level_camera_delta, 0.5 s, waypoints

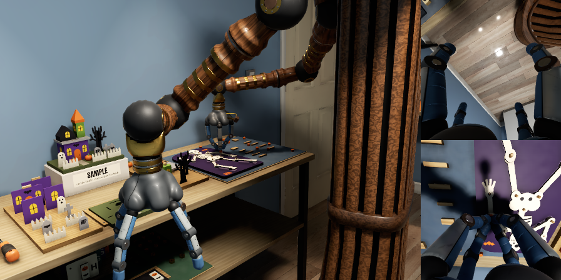R 25 498 1747, 0 100 0, -100 0 -1, 6, tips 0 -13 179, 13 0 179, 0 13 179, -13 0 179. L -137 432 731, 0 100 0, 53 0 85, 195, tips 0 110 179, 110 0 179, 0 -110 179, -110 0 179. Base. Camera 559, -1 26 97, 100 4 0

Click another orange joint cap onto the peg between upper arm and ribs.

R439485592500500500517t500491500i508500500m500508500r492500500 L501500499500500500500 B500500500
